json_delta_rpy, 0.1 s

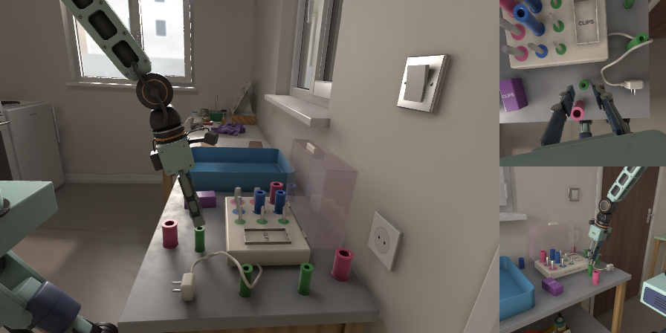R 442 101 104, 26 6 -96, 19 -98 -1, 41. Base. Camera 504 -469 415, 9 94 -32, 100 -8 5

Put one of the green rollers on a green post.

{"arm": {"position": {"x": -0.3, "y": -0.4, "z": -0.1}}}
